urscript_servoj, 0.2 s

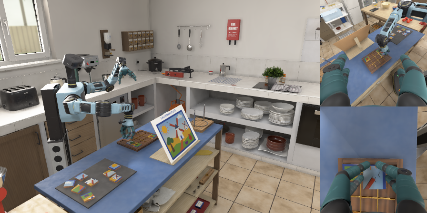R joints 97 44 -110 106 -88 91 109, 421 -216 76, -15 -24 -96, -68 73 -7, 10, tips 19 -14 129, 19 12 128, -19 35 131, -19 -31 131. L joints 77 39 -30 100 -73 90 -115, 465 85 436, 15 -80 -58, -99 -9 -13, 112, tips 19 66 131, 19 -66 131, -19 -66 131, -19 66 131. Torso joints 724. Base. Camera 389 -1820 848, 17 93 -32, 98 -18 -2
servoj([1.6961, 0.7665, -1.9164, 1.8526, -1.5356, 1.5827, 1.8954]) # right
rq_move(233) # right
set_thumb([0.019, -0.014, 0.129]) # right
set_index([0.019, 0.012, 0.128]) # right
set_middle([-0.019, 0.035, 0.131]) # right
set_ring([-0.019, -0.031, 0.131]) # right
servoj([1.3408, 0.6758, -0.5256, 1.7444, -1.2792, 1.5722, -2.0061]) # left
rq_move(0) # left
set_thumb([0.019, 0.066, 0.131]) # left
set_index([0.019, -0.066, 0.131]) # left
set_middle([-0.019, -0.066, 0.131]) # left
set_ring([-0.019, 0.066, 0.131]) # left
set_torso([0.724])
set_base([0.000, 0.000, 0.0000])

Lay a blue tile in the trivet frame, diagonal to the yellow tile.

servoj([1.6472, 0.5921, -1.8822, 1.7428, -1.5231, 1.5518, 1.9779]) # right
set_thumb([0.019, -0.015, 0.129]) # right
set_middle([-0.019, 0.020, 0.129]) # right
set_ring([-0.019, -0.017, 0.129]) # right
servoj([1.3401, 0.6762, -0.5247, 1.7461, -1.2786, 1.5713, -2.0057]) # left
set_base([0.000, 0.000, 0.0005])
